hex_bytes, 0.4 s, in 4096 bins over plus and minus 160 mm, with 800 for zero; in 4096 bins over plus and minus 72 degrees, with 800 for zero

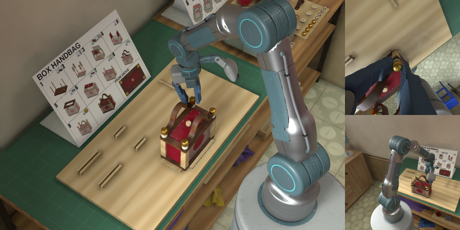R 77 1237 1119, 17 99 0, 99 -17 -1, 25. Camera 1404, 0 76 65, 100 0 0

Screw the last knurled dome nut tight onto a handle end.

7FE7FD8028068057F9FFA
